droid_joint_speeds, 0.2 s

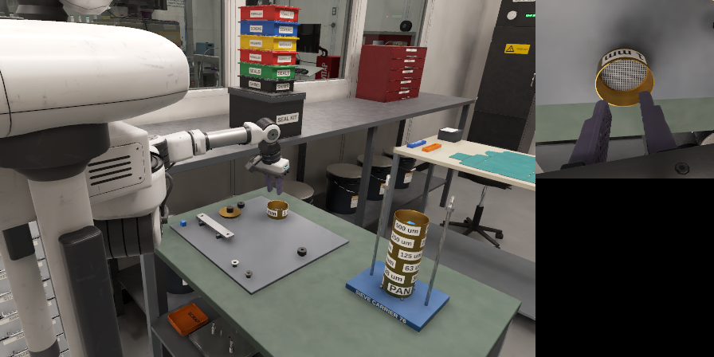R joints -59 90 86 78 98 80 154, 863 217 955, 26 3 -97, -11 99 0, 28. Torso joints 666. Base. Camera 8 -515 1440, 69 62 -37, 68 -73 4

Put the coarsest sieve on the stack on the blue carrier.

[0.01, -0.03, 0.03, -0.02, 0.02, -0.03, 0.01, 0.38, 0.000, 0.000, 0.000, 0.00]
